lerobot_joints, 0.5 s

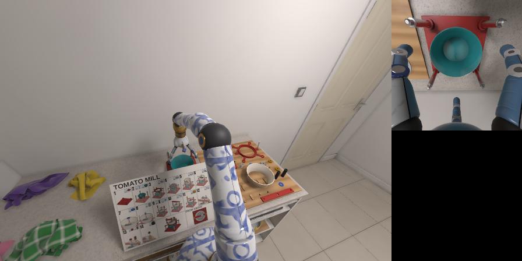R joints 7 39 17 75 -10 67 -50, 606 37 1034, 0 2 -100, 51 86 2, 142, tips 0 -92 141, 79 45 141, -79 45 141. Torso joints 579. Base. Camera 24 125 1621, 78 -24 -57, -30 -96 0
{"j1.pos": 7.0, "j2.pos": 39.1, "j3.pos": 16.8, "j4.pos": 75.4, "j5.pos": -10.1, "j6.pos": 67.1, "j7.pos": -49.5, "grip.pos": 100, "thumb_x.pos": 0.0, "thumb_y.pos": -91.6, "thumb_z.pos": 140.9, "index_x.pos": 78.5, "index_y.pos": 45.2, "index_z.pos": 141.2, "middle_x.pos": -78.7, "middle_y.pos": 45.0, "middle_z.pos": 141.2, "t1.pos": 578.9, "forward.pos": 0.0, "left.pos": 0.0, "turn_left.pos": 0.0}

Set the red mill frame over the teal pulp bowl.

{"j1.pos": 7.1, "j2.pos": 39.0, "j3.pos": 16.8, "j4.pos": 75.5, "j5.pos": -10.0, "j6.pos": 67.1, "j7.pos": -49.6, "grip.pos": 100, "thumb_x.pos": 0.0, "thumb_y.pos": -92.0, "thumb_z.pos": 141.1, "index_x.pos": 79.3, "index_y.pos": 44.9, "index_z.pos": 141.5, "middle_x.pos": -78.1, "middle_y.pos": 44.6, "middle_z.pos": 141.7, "t1.pos": 578.9, "forward.pos": 1.0, "left.pos": -59.9, "turn_left.pos": -0.1}
